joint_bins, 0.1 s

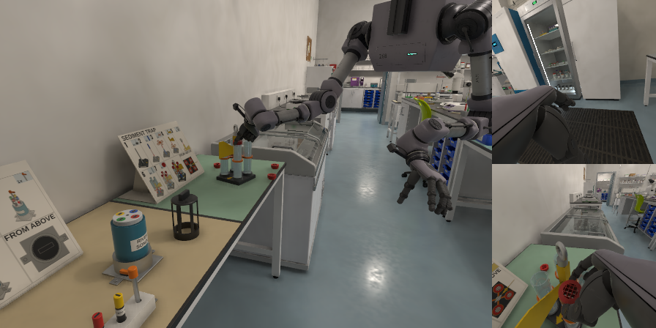R joints 33 -4 50 -46 -96 157, 567 -384 1000, 40 -40 -82, -78 -62 -8, 22, tips 14 21 124, 23 71 126, 5 44 63, -12 42 56, -28 39 51. L joints -29 4 122 134 67 -82, 325 316 931, 44 12 -89, -16 -96 -21, 96, tips 15 12 123, 26 -105 124, 5 -106 125, -16 -106 122, -40 -102 103. Torso joints 629. Base. Camera 1110 779 1284, -43 -86 -29, -89 45 0

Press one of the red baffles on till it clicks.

128 128 128 128 128 128 61 127 121 129 128 135 130 128 128 129 128 128 128 128 128 129 128 128 128 128 128 128 255 128 128 128 128 128 128 128 128 128 128 128 128 128 128 128 128 128 128 128
